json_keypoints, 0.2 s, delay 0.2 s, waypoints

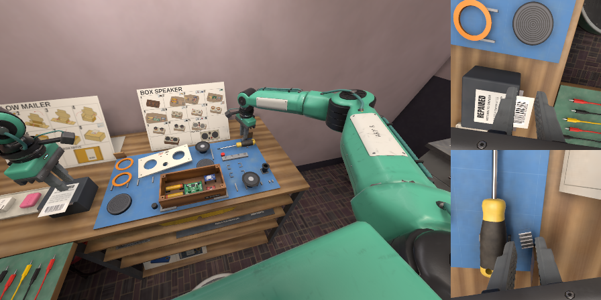R 728 -326 51, 1 0 -100, 99 17 1, 23. L 538 342 181, -1 0 -100, -100 8 1, 22. Base. Camera 134 -25 578, 68 -23 -70, -32 -95 0
{"right": {"points": [726.9, -326.3, 170.7, 706.7, -329.4, 50.5, 748.9, -322.1, 50.8]}, "left": {"points": [539.0, 342.4, 300.9, 516.9, 344.0, 181.1, 558.5, 340.6, 180.7]}, "base": [0.0, 0.0, 0.000]}

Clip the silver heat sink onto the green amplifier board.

{"right": {"points": [727.8, -326.5, 153.9, 707.7, -329.5, 33.7, 749.8, -322.2, 34.0]}, "left": {"points": [538.1, 342.3, 300.6, 517.3, 344.5, 180.6, 558.9, 341.0, 180.6]}, "base": [0.0, -0.1, -0.001]}
